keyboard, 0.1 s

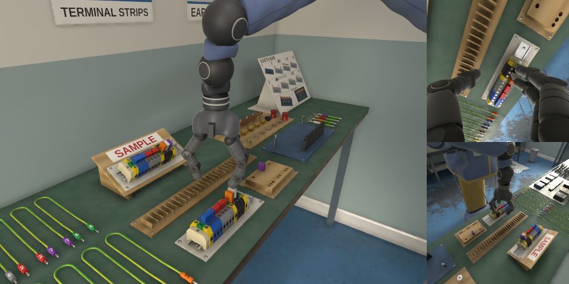R 9 376 629, 1 100 -1, 97 -1 -24, 70, tips 0 -47 177, 15 45 178, -15 46 178. Camera 473, 0 41 91, 100 -1 0

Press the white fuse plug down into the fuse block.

> f4
